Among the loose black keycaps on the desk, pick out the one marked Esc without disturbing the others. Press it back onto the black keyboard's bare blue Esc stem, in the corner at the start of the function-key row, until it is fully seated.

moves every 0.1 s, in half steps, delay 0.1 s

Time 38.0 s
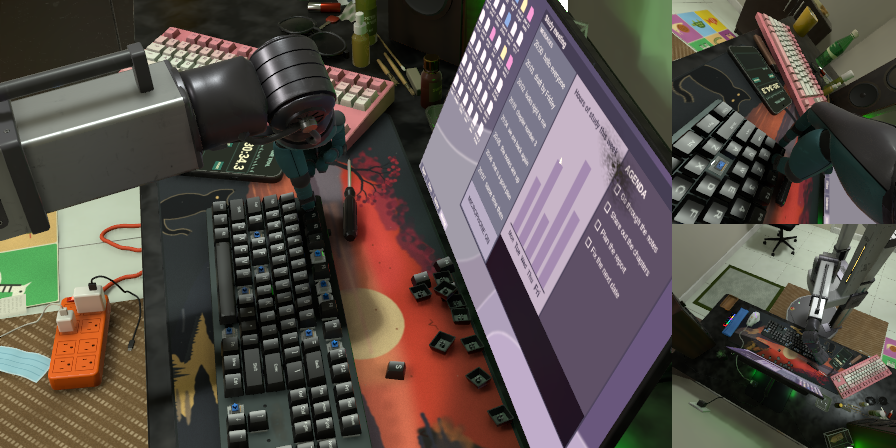C540 R483679476510599496492505600000t515536622i516565622m506534578r491529572l482531563e460629442

Ri500502500
Ri500501500
R500500500t500497500i499502500m500501503r499501502l500501502
R500492500t500494500i499502501r499501503l500500504
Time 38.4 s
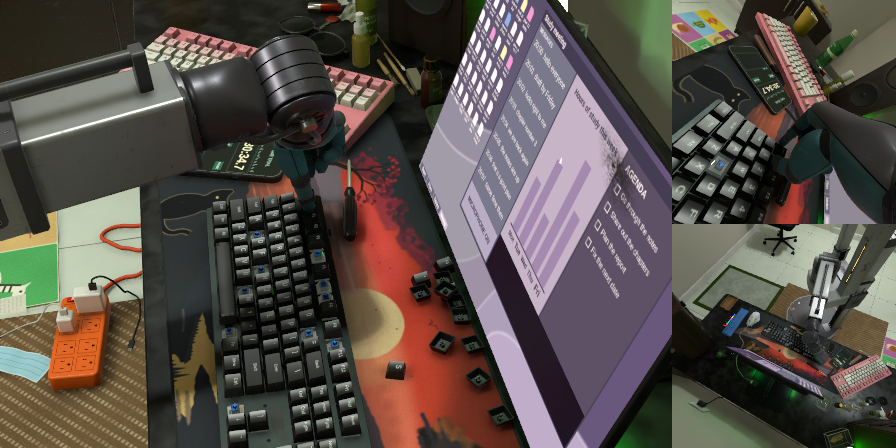C540 R483679476510599496492505600001t515535622i516566622m506534578r492529572l483531563e460629442

R500484500t500494500m500501503l500500504
R499482503m500501503r500501503l500500504
R500486507m500501503r500501503
R498492516i500499500m500501503l500501502
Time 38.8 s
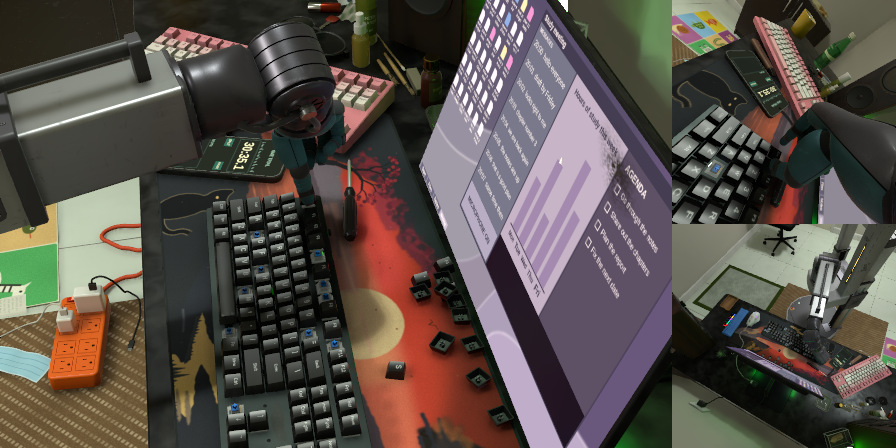C540 R483675477510599496492505600008t515529622i515569623m506535582r491531576l482531567e460626443

R500498522i500498500m500501504l500501502
R500502522
R498506516i500499500l500501502
hold
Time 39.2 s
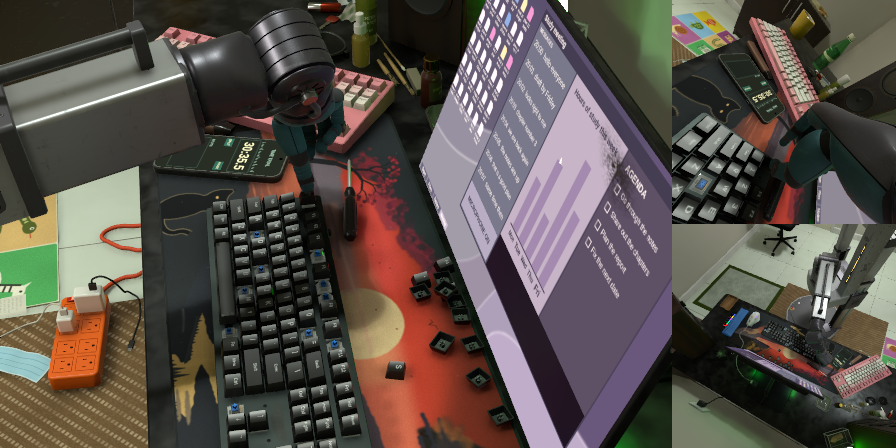C540 R482675482510599496492505600008t515528622i515567623m506536586r491531578l482532569e460625446

R500502500
hold
hold
R499504498
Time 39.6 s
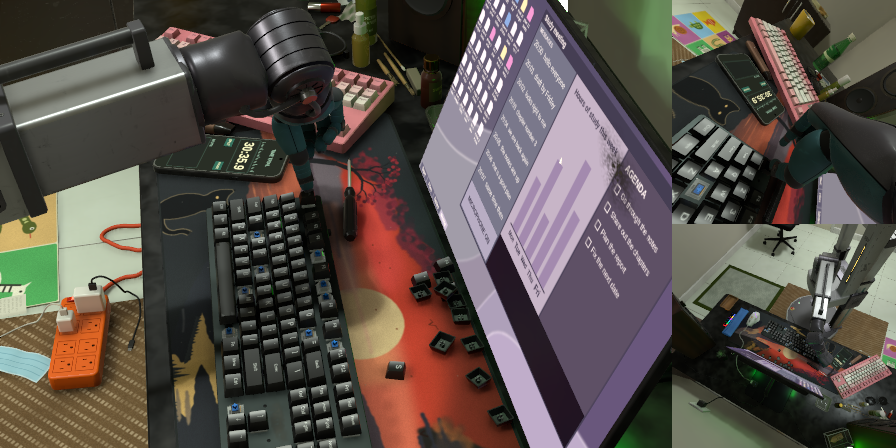C540 R482675482510599496492505600008t515528622i515567623m506537586r491531578l482532570e460626447

R499514498
R502524499
R502524499
R501522497
